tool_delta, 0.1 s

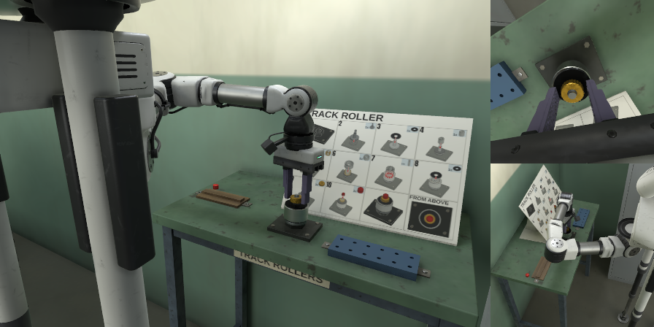R 123 299 733, 1 100 0, -71 1 71, 39. Base. Camera 387, 0 29 96, 100 0 0

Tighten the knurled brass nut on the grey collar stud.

R500500500499500437500
